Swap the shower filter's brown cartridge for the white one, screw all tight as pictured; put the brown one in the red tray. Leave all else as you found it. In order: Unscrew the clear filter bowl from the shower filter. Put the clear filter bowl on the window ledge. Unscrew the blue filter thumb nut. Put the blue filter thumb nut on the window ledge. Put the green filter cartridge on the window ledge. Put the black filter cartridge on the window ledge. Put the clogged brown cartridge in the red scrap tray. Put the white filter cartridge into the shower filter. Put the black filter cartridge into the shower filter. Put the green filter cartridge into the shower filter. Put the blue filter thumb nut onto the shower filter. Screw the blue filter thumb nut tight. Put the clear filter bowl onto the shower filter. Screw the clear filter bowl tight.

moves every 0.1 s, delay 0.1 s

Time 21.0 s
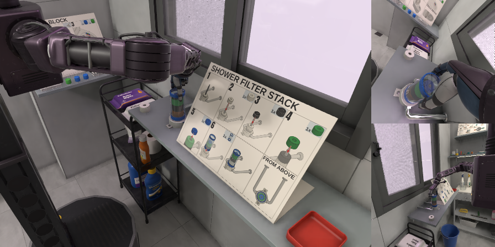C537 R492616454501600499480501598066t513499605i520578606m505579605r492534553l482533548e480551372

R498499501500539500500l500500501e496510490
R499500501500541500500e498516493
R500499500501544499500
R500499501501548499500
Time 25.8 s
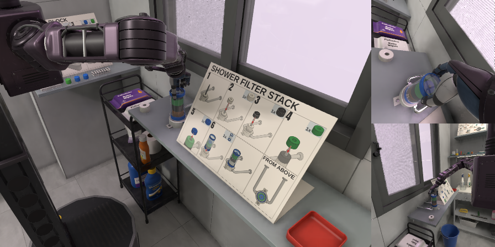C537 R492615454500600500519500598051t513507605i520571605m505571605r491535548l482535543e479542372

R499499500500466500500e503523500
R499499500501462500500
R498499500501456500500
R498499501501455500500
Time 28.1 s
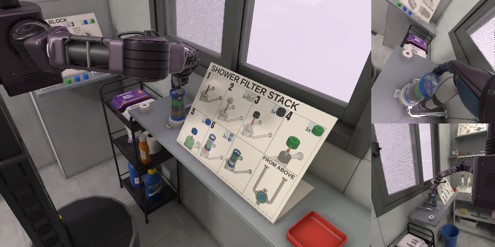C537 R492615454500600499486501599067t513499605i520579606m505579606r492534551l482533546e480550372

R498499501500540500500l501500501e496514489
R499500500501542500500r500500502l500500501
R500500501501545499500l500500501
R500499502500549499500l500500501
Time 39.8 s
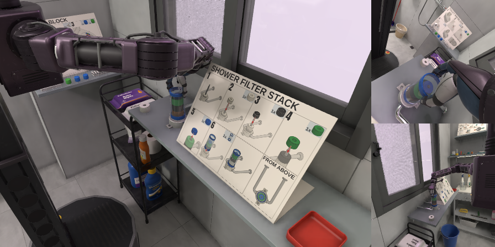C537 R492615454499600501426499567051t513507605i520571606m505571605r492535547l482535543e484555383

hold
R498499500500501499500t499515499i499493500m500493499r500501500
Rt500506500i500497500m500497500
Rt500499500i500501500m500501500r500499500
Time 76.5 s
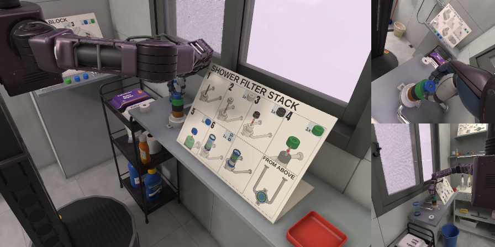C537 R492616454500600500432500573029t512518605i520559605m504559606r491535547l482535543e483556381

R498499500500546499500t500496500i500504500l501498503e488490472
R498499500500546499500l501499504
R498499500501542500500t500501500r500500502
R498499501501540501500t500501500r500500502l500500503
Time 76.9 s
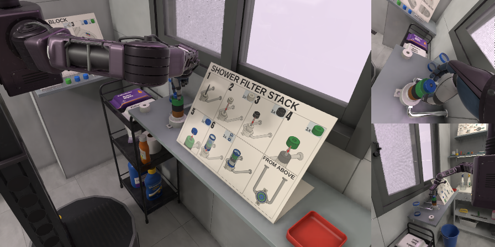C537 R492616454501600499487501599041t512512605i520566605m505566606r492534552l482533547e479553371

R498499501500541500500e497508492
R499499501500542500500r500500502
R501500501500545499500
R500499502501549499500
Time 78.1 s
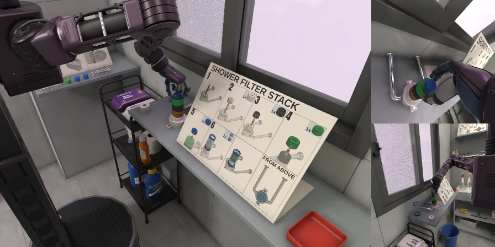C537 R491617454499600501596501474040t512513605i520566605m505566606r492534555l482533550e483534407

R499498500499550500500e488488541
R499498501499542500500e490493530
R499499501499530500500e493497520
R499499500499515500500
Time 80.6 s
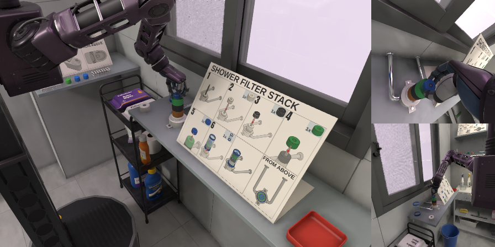C537 R492616454500600500600500494022t513522604i520557605m504556605r492534550l482533545e481527410

R498499501500450500500e501539429
R498499501501449500500e493539433
R498499501501449500500e489534444
R498499500500449500500m501490496r500501499l500501499e488524458
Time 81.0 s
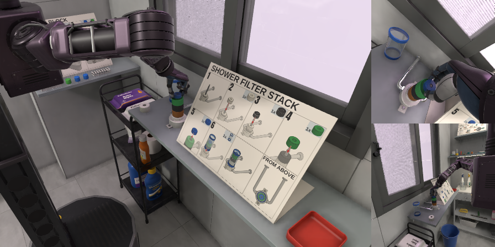C537 R492616454499600500578501563022t512522605i520557605m504556606r492534548l482534544e482542382

R498499500500456500500
R498499500501462500500
R498499500501466500500
R498499501500467500500e501504500
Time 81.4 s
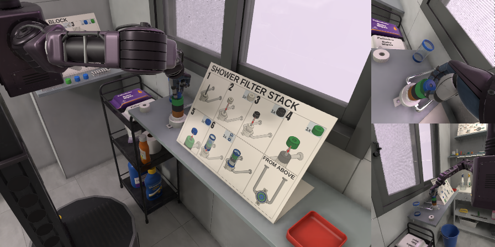C537 R492616454500600500527500596023t511522605i520557605m505557606r492535548l482535543e479546371

R498499501500467500500e503517502
R498499500500465500500t504519494r499501499e504523504
R498499500500459500500
R498499500500453500500
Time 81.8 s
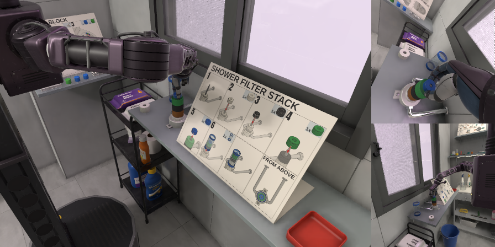C537 R492616454500600499479501598023t512522605i520557605m506557606r491536547l482535543e480551372

R497499500501455500500
R497499500501463500500
R497499500500478500500
R497499500500491500500
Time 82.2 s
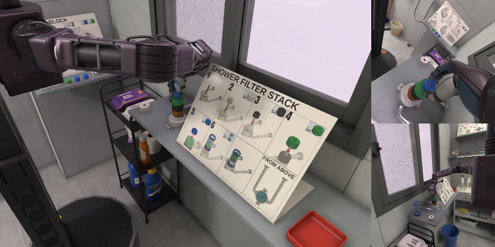C537 R492616454500600500428500570023t513521605i520557605m506556605r491536547l482535543e483556381

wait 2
Rt502516496i498493499m500493498
Rt501506499i499497499m500497499
R498499500499501499500t500499500i500501500m500501500
R498499500499504499500t500497500i501503500m500503500
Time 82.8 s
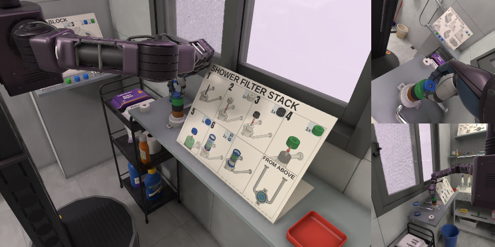C537 R492616454499600500426499567024t513520605i520557605m506556606r491536547l482535543e484556383

R498499499500515499500t500496500i501505500m500505500
R499500499500527500500t500493499i500509500m500510499r500500501l500500501
R499500499500539500500i500506500m500508500r500498505l500498505
R499499500500547499500t500497500m500505500r500499504l500499503
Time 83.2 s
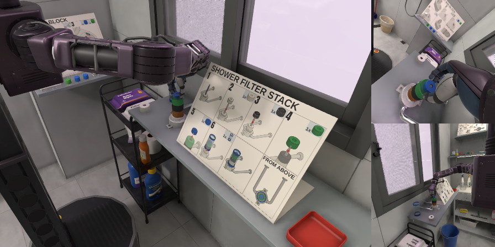C537 R492616454500600499447500585037t513514605i520564605m506563605r491536547l482535543e482556379

R499499501500547499500r500499506l501498503e490489478
R498499501501542500500l501499503
R497499501501539500500t500501500r500499504l501499503e495500490
R498499501500540500500r500500502l500500502
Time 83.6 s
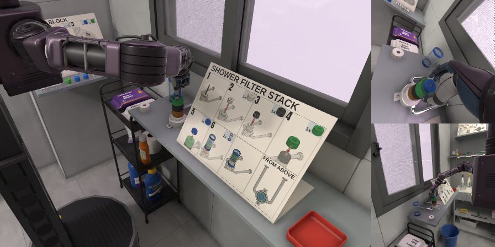C537 R492616454500600499508501600041t512512605i520565605m506566605r491534554l482532548e479552370

R500500501500542500500l500500501
R500499501501546500500
R500499502501550499500
R500499502500551499500
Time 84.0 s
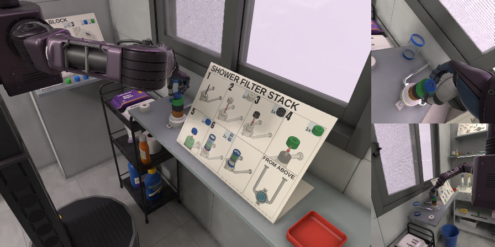C537 R491616454499600500566501575040t513513605i520565605m506566605r491534555l482532549e479555370

R499500502500551500500
R498500502500548500500e514473552
R499500501499545500500
R502498499498544499500e498431571
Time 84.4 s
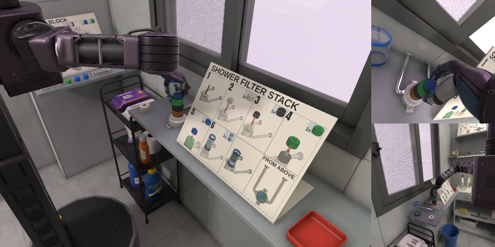C537 R491617455499600502599501515040t513513605i520565605m506566605r491534555l482532550e484553386

R502497498498548499500e491449566
R501498498498552500500e488467559
R500498499499553500500e487480550
R499498500499549500500e488488540
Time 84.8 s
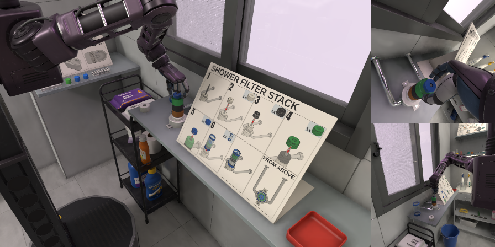C537 R492616454500600501586501448040t513513605i520565605m506566605r491534555l482532550e482531412

R499498501499542500500e490494530
R499499501499530500500e494498519
R499499500499515500500
R498499500
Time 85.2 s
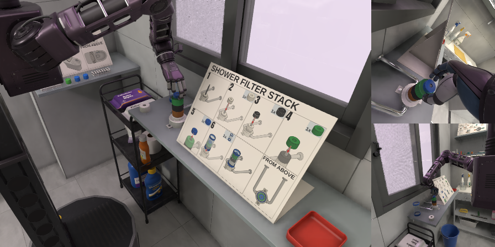C537 R492616454500600500548500412040t513513605i520565605m506566605r491534555l482532550e478528425

hold
hold
hold
Rt500505500i500495500m500495500e498497502
R499500500
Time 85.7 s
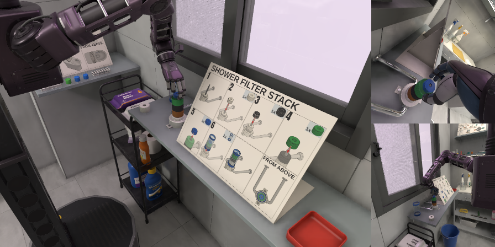C537 R492616454500600500546500411040t513513605i520565605m506566605r491534555l482532550e478528426

R499500500500499500500t500505500i500495500m500495500e497495504
Rt500504500i500495500m500495500e497495504
Rt500504500i500495500m500495500
R499499500500499500500t500504500i500495500m500495500
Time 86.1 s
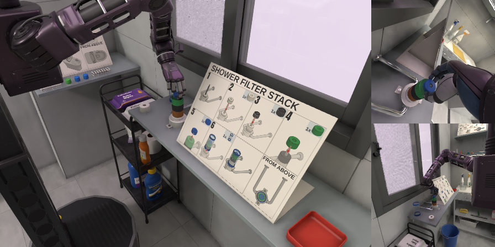C537 R492616454500600500547500412029t513518605i520559605m506560605r491534555l482532550e477526427

Rt500504500i499500500
Rt500505499i499498499m500498499
R498499501500499500500t501512497i499495499m500495498r500500498l501501499
R498499501500497500500t501518495i499490498m499492497l501500498
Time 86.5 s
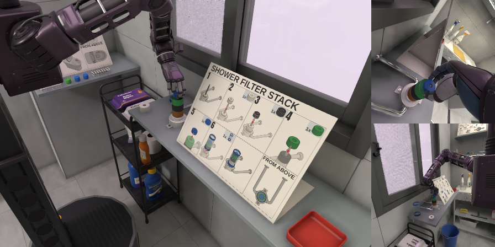C537 R492616454500600500548500412025t513520605i520558605m506558606r491534555l482532550e477526427

R499499500500486500500t501517495m499491497r500500498
R499499500500473500500t501518495i498489497m499489496r500500498l501500498
R499499500500461500500m500490496r500500498l501500498e504497480
R499499500500454500500r500500498e508501469
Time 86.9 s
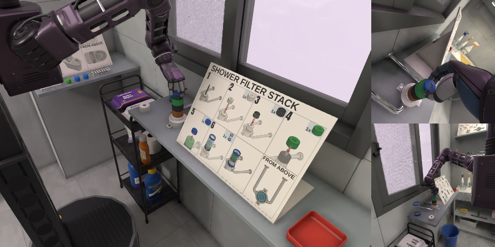C537 R492616454500600500570500429022t513522604i520557606m504556605r491534553l483533547e477525426

R499499500501451500500i499490497r500500498l500500498e510504460
R498500501501449500500e512512450
R498500501501449500500m500492497r500500498l500500498e512524438
R498500501500449500500e509535429
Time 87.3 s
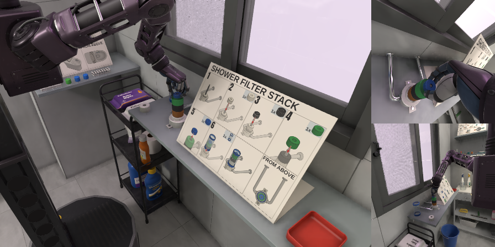C537 R492616454499600500600501493022t512521605i520556605m505556605r491534551l482533545e481527410

R498500501500449500500m500491497r500501498l500501499e502541428
R498500500501449500500e494540433
R498500500501449500500e489535443
R498500500501450500500r500501498l500501499e488524459
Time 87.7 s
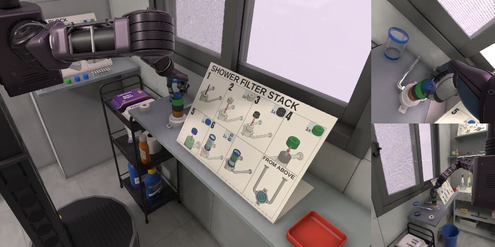C537 R492616454499600499578501563022t512522605i520556605m505557605r492535549l482534544e482542382

R498500500501456500500
R498500500501462500500
R499500500500466500500e499496499
R500500501500467500500e501506500
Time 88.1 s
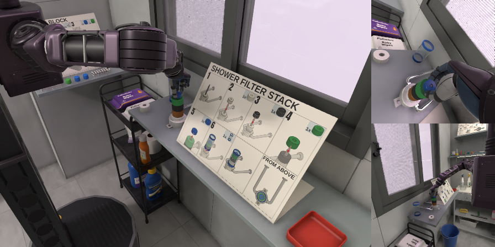C537 R492616454500600500528500596022t511522604i520556605m505557605r492536547l482534543e479546371

R499500501500467500500e502516500
R499500500500464500500e503521502
R499500500500458500500
R499500501500453500500
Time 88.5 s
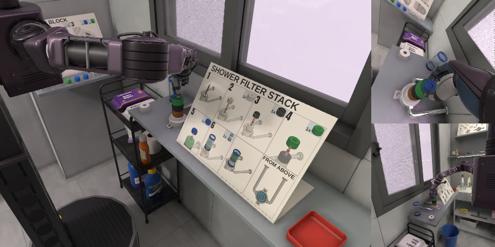C537 R492616454500600499478501598022t512522605i520556605m505557605r492536547l482534543e480551372

R498499501501456500500
R498499501501465500500
R499497501500480500500
R498495501
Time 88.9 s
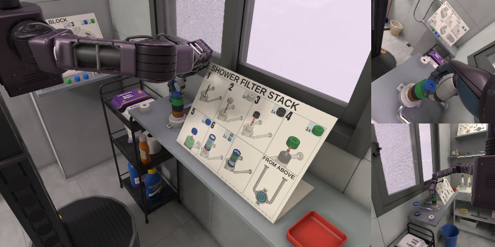C537 R492616454500600500429499571022t512522605i520556605m505557605r492536547l482534543e483555381

R498496500
hold
hold
hold
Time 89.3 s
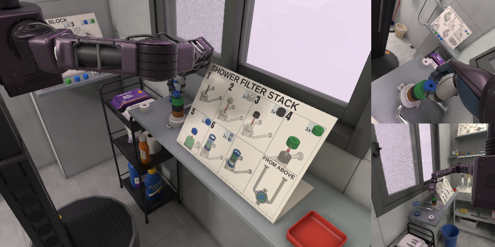C537 R492615454500600500427500569022t512521605i520556605m505556605r492536547l482534543e484555383

R499494501
R497488502500501500500
R487488510500509500500
R477493519500520499500
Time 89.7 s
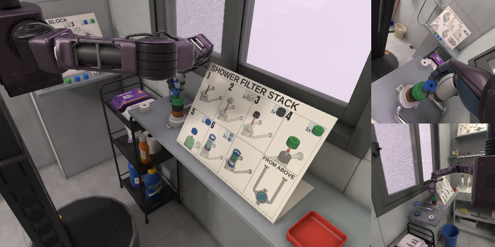C537 R491612455500600500429500570022t512521605i520556605m505556605r492536547l482534543e484554382

R472507524500529499500
R472520524500532500500e500495500
R475524520501531500500
R480522516501527500500
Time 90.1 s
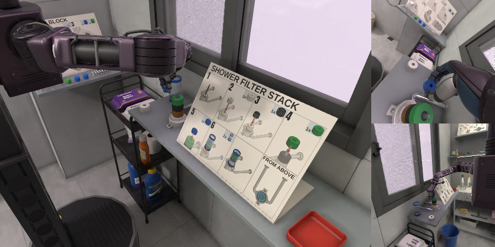C537 R480617464500600499463501593022t512521605i520556605m505556605r492536547l482534543e483552381

R484520512501523500500
R485520511501521500500
R485522511501522501500
R486526511500524500500
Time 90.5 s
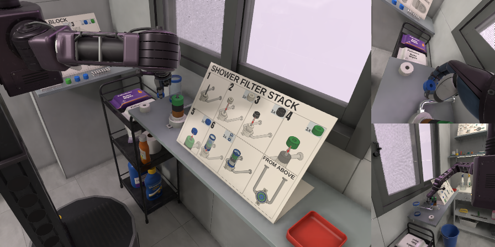C537 R474625469500600500495500600022t512521605i520556605m505556605r492536547l482534543e484552386

R487532511500526500500
R488537512501527499500
R492533508501521499500
R496526504501513499500
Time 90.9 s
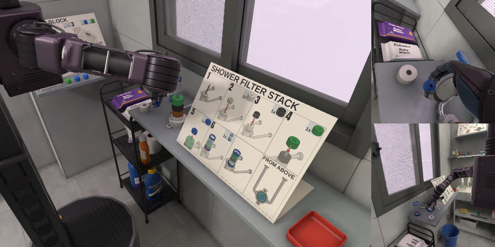C537 R469639474500600500531501595022t512521605i520556605m505556605r492536547l482534543e485568392

R498519501
R499512500
R499506500500500500500
hold
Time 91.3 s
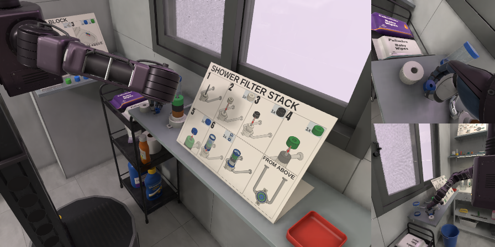C537 R468646474500600500538500593022t512521605i520556605m505556605r492536547l482534543e483576394

hold
Rt502514496i499493498m500493497l500501500
R499500501500501500500t501505499i500497499m500498499l500501500
Rt500499500i500501500m500501500l500499500
Rt500497500i500503500m500503500l500499500
R499500500t500495500i500505500m500505500
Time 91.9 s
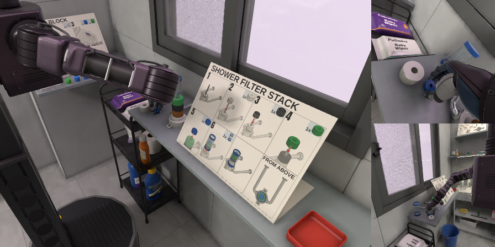C537 R468646474500600500539500592024t512520605i521557605m505557605r492536547l482535543e483577394

R499498500500501500500t500484500i500517500m500517500r500500503l501499503
R499491500t501484500m500516500r500499503
R500481500500502500500t501488500i499512500r500498506l501499505e503488497
R503468497502511502500t500496500r500500503e503483493
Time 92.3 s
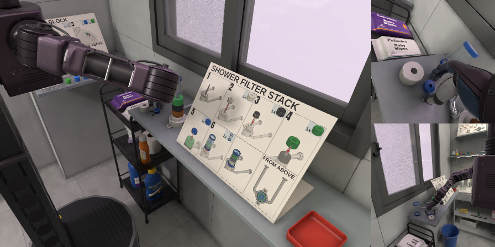C537 R468645474500600500540500592050t512508605i521571606m505571606r492535549l482533545e483576394

R507458493504523505500m500501500r500500503
R512455488507532507500t500501500r500500502l500500501
R517457484509538508500l500500502
R520461481510541507500r500500502e498489479
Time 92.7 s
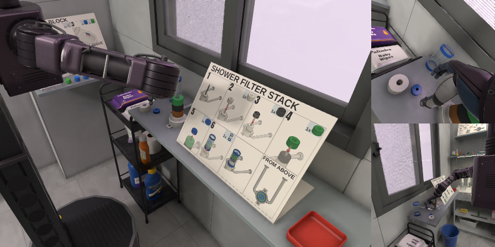C537 R471629472494600507564498577059t512504605i520575605m505575605r492535553l482533548e484570389

R521466479511541505500e498487484
R520472480510537503500r500500501e500479489
R519477481510533502500e502461497
R521486480509532501500
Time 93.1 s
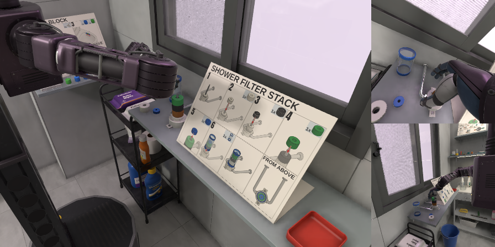C537 R480615463496596526596496529058t513504605i520575605m505575605r492534555l482533550e483564382

R525498476509533499500e501454506
R522511478508528498500e501465514
R513521488505517498500e503484518
R504525496501508499500e504501519
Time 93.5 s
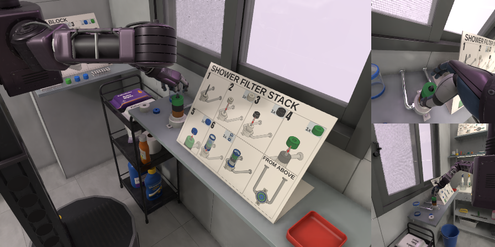C537 R490613455510592538599495485058t513504605i520575605m505575605r492534555l482533550e484547384

R500522500
R500514500
R499506500500500500500
hold
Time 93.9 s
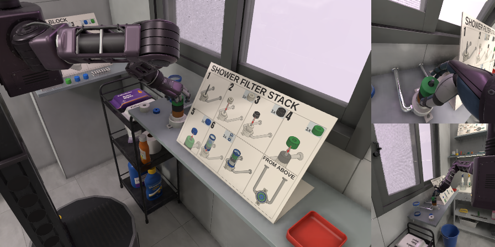C537 R492622454514591539597495478058t513504605i520575605m505575605r492534555l482533550e485549389

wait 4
R499500501
hold
hold
R499499501
hold
Rt500503500i500496500m500495500
hold
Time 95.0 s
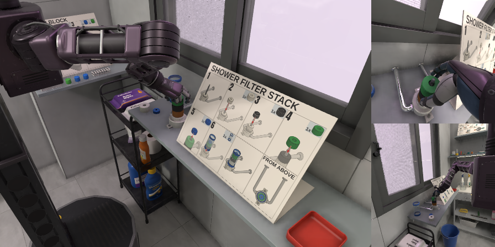C537 R492622454514591539597495478058t513504605i520575605m505575605r492534555l482533550e485549390

Ri500496500m500495500
R499500500500499500500t500503500i500495500m500495500e499505496
Ri500495500m500495500e499507493
Rt500503500i500495500m500495500
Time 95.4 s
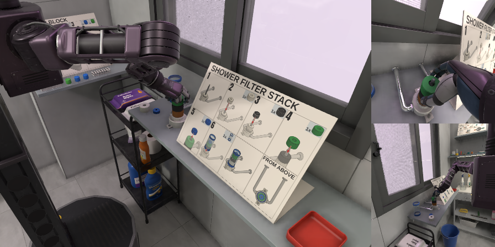C537 R492622454513591539598495479050t513507605i520570605m505569605r492534555l482533550e485550389

R499499500500499500500t500503500i500495500m500495500
R499499501t500504500i500495500m500495500
Ri500495500m500499500
R499500501500499500500t500504500i501500500e499506495
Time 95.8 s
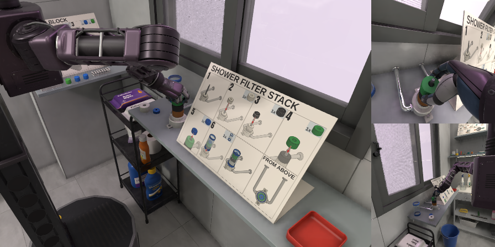C537 R492622454513591539598495480041t513511605i520565606m505564606r492534555l482533550e485551388

Rt500503499i500498499m500497499e499507493
Rt501509499i499495499m500493498r500500499l500500499
Rt501515497i499491498m500490497r500500497l501500498
R499499500500499500500t501516497
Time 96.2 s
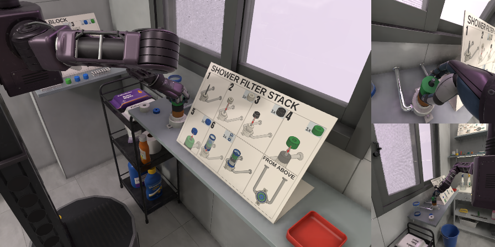C537 R492622454512591539598495480039t513512604i520564605m505564605r492534555l482533550e485553386

R498499500t501517497i499490499m500490498l501500498
Rr500500498l500500498
R498494501r500500498
R498484501m500490497r500500498l500500498
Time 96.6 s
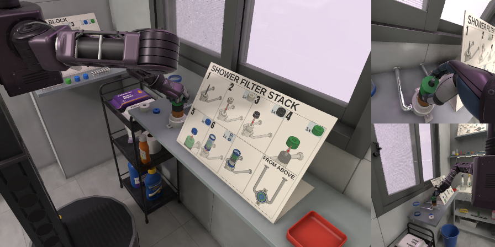C537 R492622454512591539598495481037t513513604i520563606m505563605r492534552l483533547e484553386

R498475501e497487493
R498471500t502516497i499491498r500500498l500501498e496481493
R494473509500499500500e498475508
R487479524500498500500e502469531
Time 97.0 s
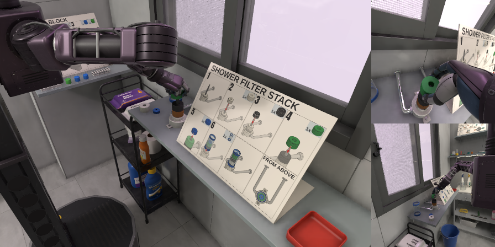C537 R492614454512591539598495481037t512513604i520562606m505562605r492534550l482533545e484547384

R481495538500497500500t502517497m500492498r500501498l500501499e504474555
R477516546500496500500e503491569
R476533547500495500500e501510570
R478543543500494500500e498526562
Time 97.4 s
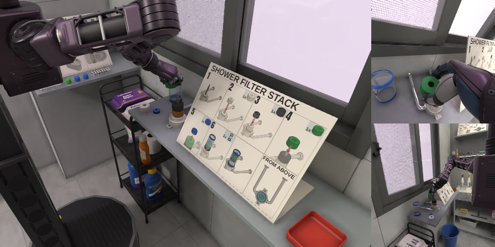C537 R485612468510591540599495485037t513512604i520562605m505562605r492535548l482534544e485538404

R482548534500495500500e496536549
R485551526500495500500t501518497r499501499l500501499e496547533
R489548517500496500500
R494538508e498544502
